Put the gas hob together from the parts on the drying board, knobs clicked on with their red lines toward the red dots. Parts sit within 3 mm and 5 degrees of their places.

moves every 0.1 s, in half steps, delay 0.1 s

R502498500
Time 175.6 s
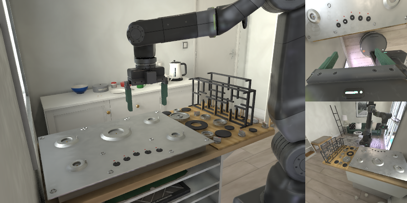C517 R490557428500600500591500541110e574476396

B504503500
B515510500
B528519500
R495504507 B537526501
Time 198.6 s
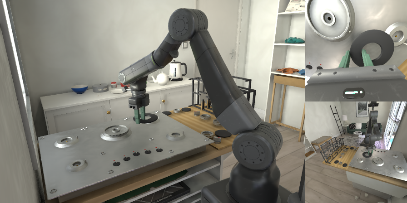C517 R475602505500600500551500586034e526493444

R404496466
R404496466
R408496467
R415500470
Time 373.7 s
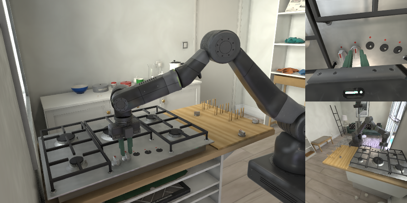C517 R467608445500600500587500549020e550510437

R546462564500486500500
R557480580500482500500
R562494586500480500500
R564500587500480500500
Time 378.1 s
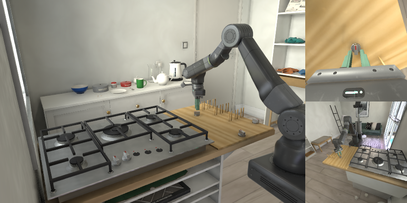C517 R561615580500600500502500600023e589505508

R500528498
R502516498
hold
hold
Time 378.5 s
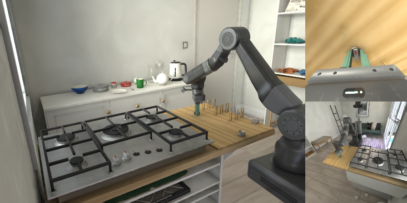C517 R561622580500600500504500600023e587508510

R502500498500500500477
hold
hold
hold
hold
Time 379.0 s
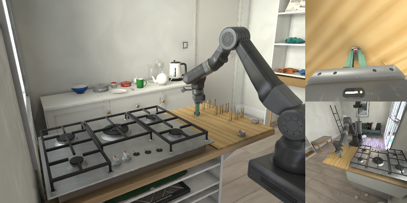C517 R561622580500600500504500600011e587507510

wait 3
R502472500
R500442498
R497414490500502500500
R489404479500504500500
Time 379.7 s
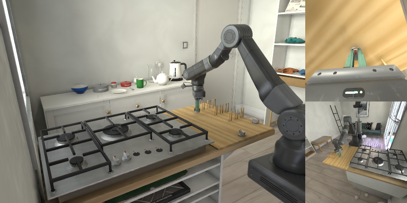C517 R561614580500600500504500600011e589505508

R473418456500510500500
R455444432500516500500
R445470419500518500500
R442490414498520500500
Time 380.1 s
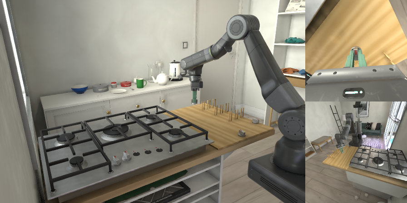C517 R553598568500600501513499599011e591496497

R442498410498520500500
R442498410500520500500
R442498410500520500500
R442500410498520500500
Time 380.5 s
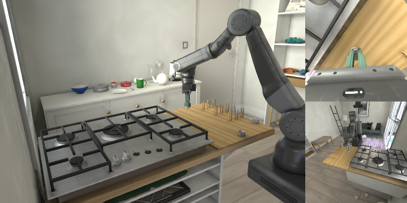C517 R540598549500600501528499596011e587492486

R442498412500520500500
R442498412500520502500
R442498410500520502500
R442498412498520500500
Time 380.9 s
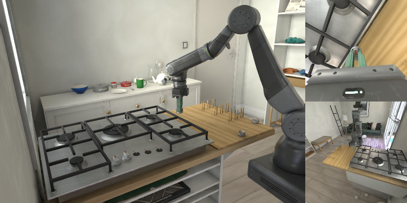C517 R527598529500600501543499590011e583490476

R442498412498522500500
R442498412500522500500
R444498409500520500500
R444498409498520502500
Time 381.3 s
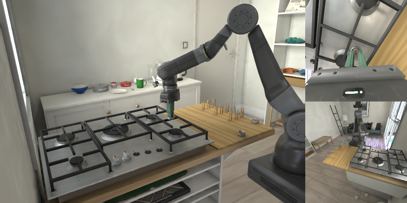C517 R513598509501600501557499582011e579490467

R442498412498520502500
R442498414500520500500
R442500412500520500500
R442498412500520502500
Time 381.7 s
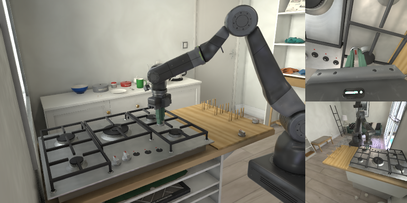C517 R500598490501600501569499572011e573491458

R444498411498520502500
R444498411498520500500
R442498412500520500500
R442502414500520500500
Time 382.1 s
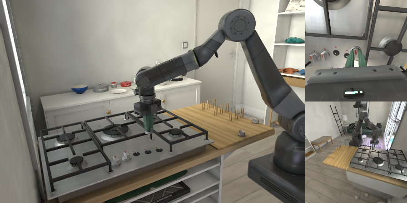C517 R487598470501600500579499561011e567495450

R447516419498518502500
R455534432498516502500
R473544458500510500500
R491544483500504500500
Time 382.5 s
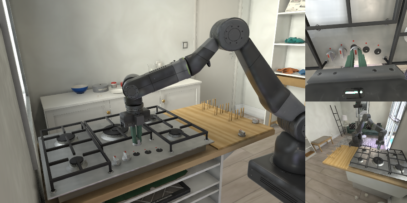C517 R476604454501600500587499550011e559501442

R500526498
R502506502
hold
hold
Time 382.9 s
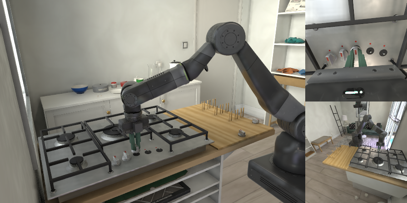C517 R476608453500600500587500549011e555504441

hold
hold
hold
R504498501
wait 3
R502506500
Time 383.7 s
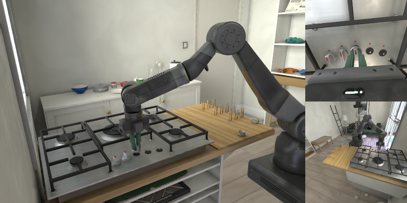C517 R476608453500600500587500549011e556504441

R502514502
R502518502
R502514500500500502500
R502508500
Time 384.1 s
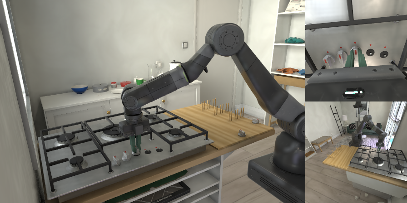C517 R476611453500600500587500549011e555505441

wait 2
R502504500
R502510500
R502516500
R502522500
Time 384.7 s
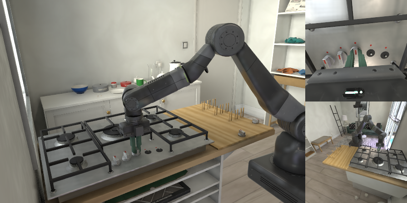C517 R476612453499600500587500549011e554505441

R502526502
R502528502
R502532502
hold
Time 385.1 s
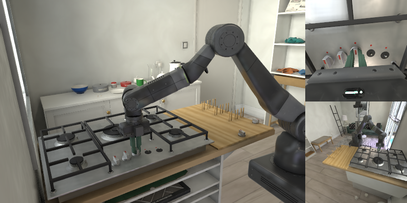C517 R476612453500600500587500549011e554506441

R502534502
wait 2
R500510502
R500514502
R502510502
R502504502
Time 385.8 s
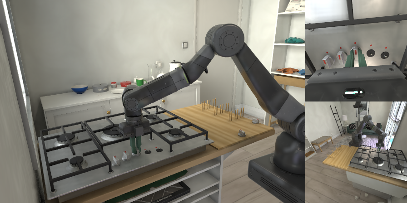C517 R476612453500600500587500549011e554506441

R502502502
hold
hold
R502498502
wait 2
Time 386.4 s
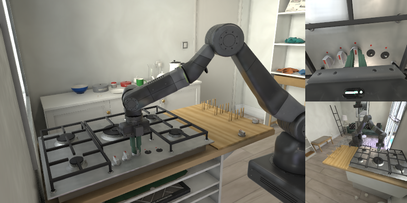C517 R476612453500600500587500549011e554505441

hold
R502498502500500500510
R502498502500500500509
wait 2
R502490500
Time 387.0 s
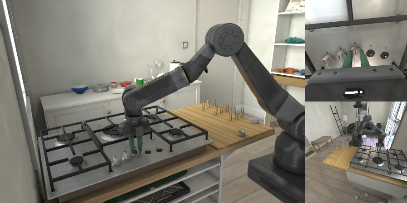C517 R476612453500600500587500549021e555505441

R502466500
R515448506500502500503
R545450517
R575462529500504500500
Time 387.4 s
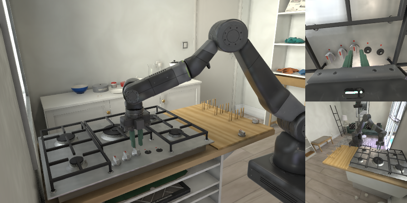C517 R478604454500600500587500549020e558502441

R591480537500506500500
R597494538500506498500
R599500540500506498500
R599500540500506500500
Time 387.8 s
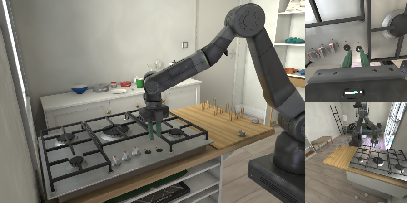C517 R495601461500600500589500545023e571492445

R599498540500506500500
R599498538500506498500
R599498540
R599498540502506500500
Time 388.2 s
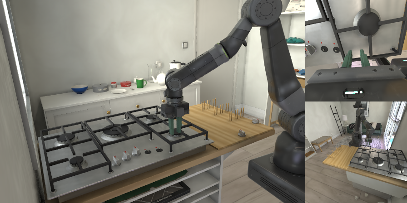C517 R519601471500600499591500541023e585484448

R599500540502506500500
R599500538500506500500
R597498540500506500500
R599498540500506498500
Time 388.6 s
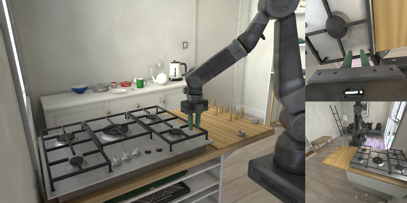C517 R541601480500600500593500537023e599478451

R599500540500506498500
R597500540500506500500
R597498540502506500500
R599498540502506498500
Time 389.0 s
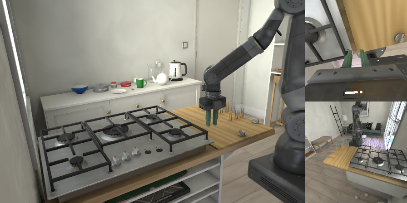C517 R562601489499600499595501533023e612475452

R599500540
R597500540500504498500
R597500540500506500500
R595502540502506500500
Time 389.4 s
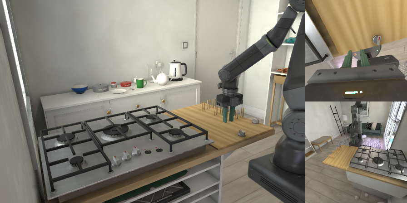C517 R584601498500600499596500529023e623474450

R591510539502506498500
R575522531
R543536520500502498500
R518536509
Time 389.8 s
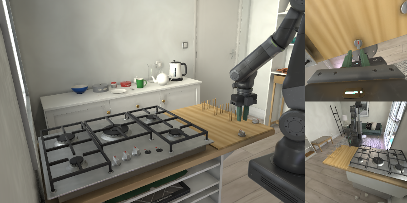C517 R602604505500600499597501526023e626474451

R505522503
hold
hold
hold
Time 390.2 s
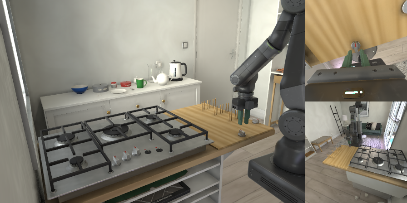C517 R603609505500600499597500525023e622474456

hold
R498500500
hold
R498500500
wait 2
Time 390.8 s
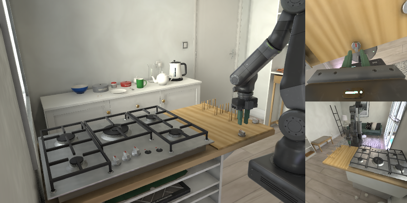C517 R602609505500600499597500525023e622475456

R500518500
R500536500
R502544500500498500500
R502544500
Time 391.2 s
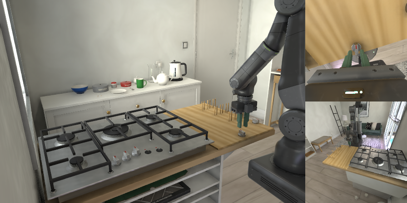C517 R602614505500600499597500526023e618475460

R502540500502498502500
R502532500
R502518498500498500500
hold
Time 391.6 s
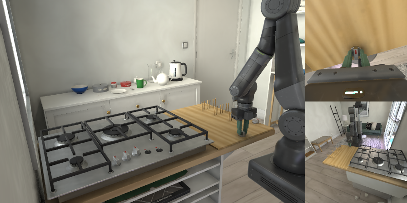C517 R603622505500600500596500527023e611478469

R500500500
R500500500500500500477
hold
hold
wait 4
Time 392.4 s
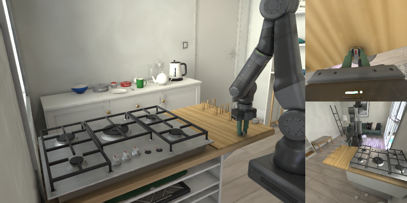C517 R602622505500600500596500527023e611478470

hold
hold
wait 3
R500474500
R500444500
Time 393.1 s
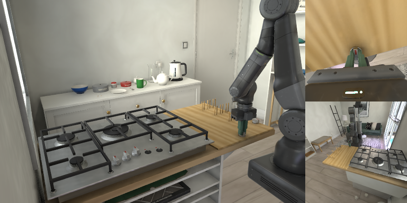C517 R602621505500600500596500527011e611478470

R495418495
R482408491
R457420480500496500500
R431444470
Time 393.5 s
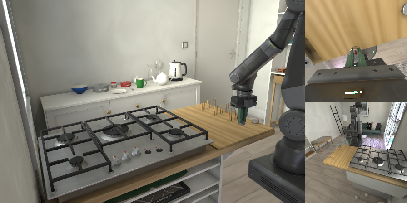C517 R599604504500600500596500528011e624474453

R412470465500496500500
R405490462498494500500
R403500460498494500500
R403502458498494502500
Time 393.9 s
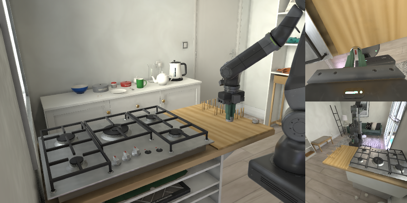C517 R581598496501600500595499531011e626474448

R403502458500494502500
R403502458500494502500
R401502460498494500500
R401502460498494500500
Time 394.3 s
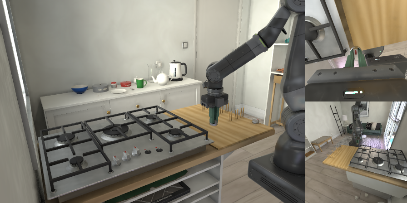C517 R559598487500600501593499536011e616475450

R403502458498494502500
R403502458500494502500
R403502460500494502500
R403502460498494500500
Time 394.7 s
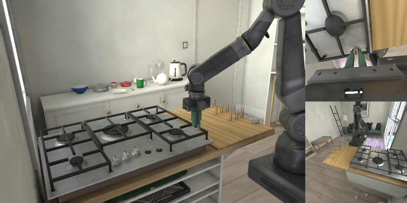C517 R538598478500600501592499540011e603477450

R405500460498494500500
R405500460500494502500
R407500459500494502500
R407500459
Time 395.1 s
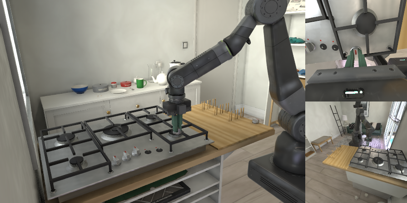C517 R516598469500600501590499544011e588482448

R405500460498496502500
R407502461498494502500
R418518464500494500500
R431536470500494500500
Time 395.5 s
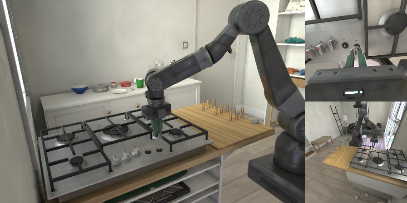C517 R495599460500600500588500547011e574490445

R457544482
R485542494
R500524498
R502508500
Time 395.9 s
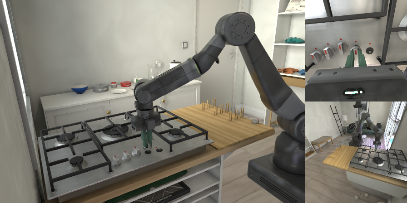C517 R487608456501600500587499549011e563497443

hold
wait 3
R504496499
R506496499
hold
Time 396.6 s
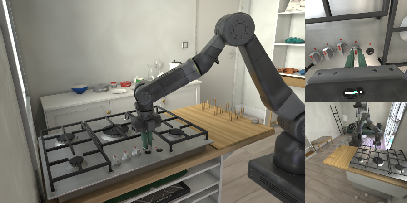C517 R487609456500600500587500549011e563498442

hold
hold
R502506502
R502514502
R500518502
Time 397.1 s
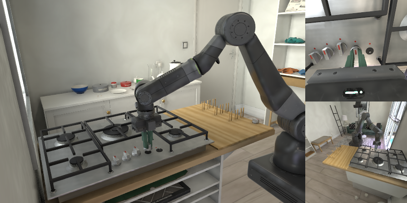C517 R488608456500600500587500549011e563498442

R500516500
hold
R502502502
hold
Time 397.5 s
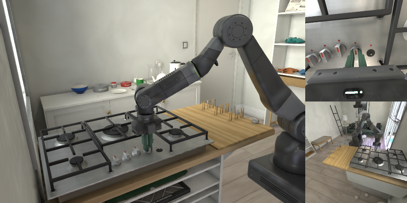C517 R487612456500600500587500549011e561499442

hold
R502504502
R502510502
R502516502
R502522502
R502526502
